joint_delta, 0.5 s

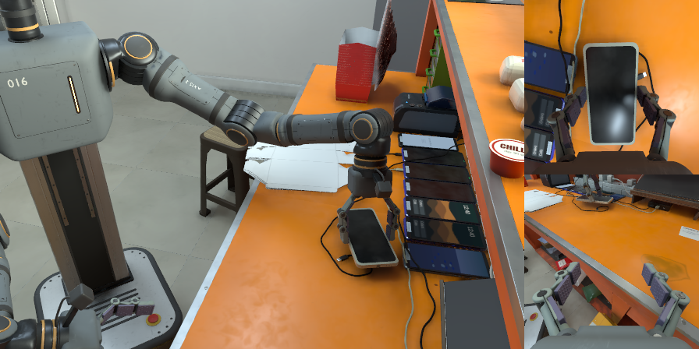R joints 41 -6 61 62 -85 105, 639 45 51, 12 92 -37, 99 -13 0, 100. L joints 48 39 58 39 -97 -43, 617 499 37, 28 -13 -95, -42 -91 0, 83. Torso joints 538. Camera 1100 -25 650, -72 41 -56, 50 87 0

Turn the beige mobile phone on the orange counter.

R500500501500500500500 L442427653401475825490
